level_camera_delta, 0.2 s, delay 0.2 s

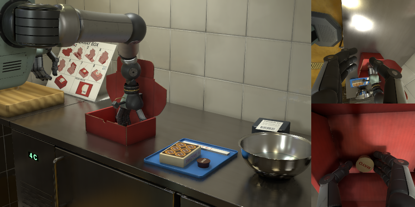R -87 607 1745, 2 100 1, -76 1 65, 53, tips 0 -36 145, 23 33 146, 0 35 146, -23 34 147. L -419 408 1824, 28 96 4, 57 -20 80, 29, tips 0 24 145, 23 -22 147, 0 -23 146, -23 -23 146. Base. Camera 632, 0 28 96, 100 0 0

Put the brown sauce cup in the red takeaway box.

R499435494502500498501t500500500i500500500r500500500 L500500500500500500501t500500500i500500500m500500500r500500500 B500500500
